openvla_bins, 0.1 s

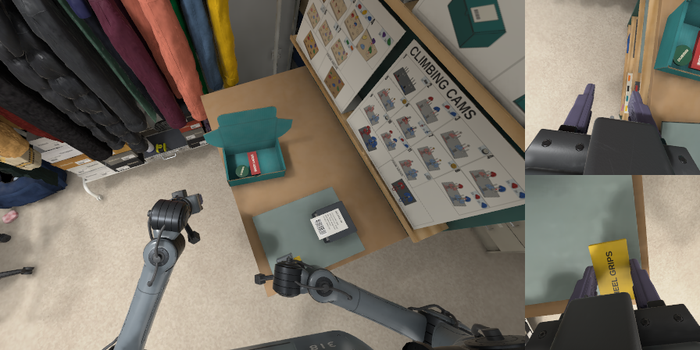R 99 316 719, 18 29 94, 36 87 -33, 48. L -235 86 691, -11 -4 99, 96 -25 10, 50. Base. Head -9 69. Camera 854, 0 -36 -93

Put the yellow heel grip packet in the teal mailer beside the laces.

127 126 127 128 128 127 104 128 128 128 128 128 128 135 128 128 128 128 128
